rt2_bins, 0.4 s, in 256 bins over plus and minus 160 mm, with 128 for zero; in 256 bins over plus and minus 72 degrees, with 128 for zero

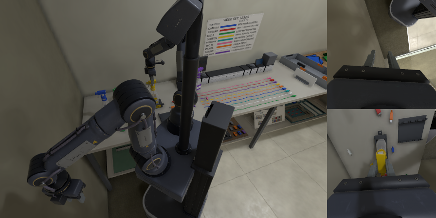R 409 -379 253, 0 1 -100, -70 71 0, 22. L 190 469 321, 0 0 -100, -91 -41 0, 36. Base. Camera -215 493 970, 38 -62 -69, -87 -49 -3

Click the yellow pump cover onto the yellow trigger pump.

0 128 128 124 128 128 128 225 128 128 128 128 128 128 171 128 128 128
